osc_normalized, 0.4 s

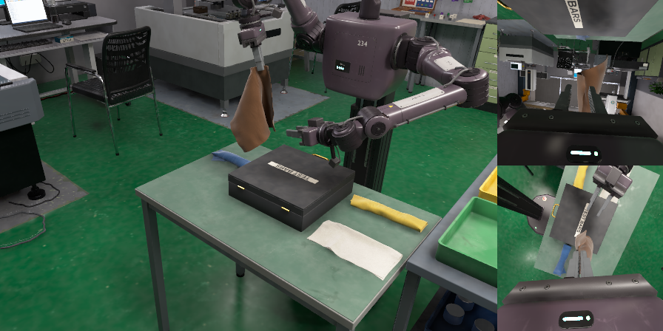R 528 -100 440, -11 23 -97, 90 44 0, 2. L 524 44 262, -16 -95 -27, 99 -16 -1, 32. Base. Camera 1509 734 797, -65 -58 -48, -67 74 1

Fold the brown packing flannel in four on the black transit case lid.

[0.011, 0.002, 0.001, 0.007, 0.006, 0.082, 1.00, 0.016, -0.064, 0.004, -0.040, -0.001, -0.027, 0.42, 0.000, 0.000, 0.000]
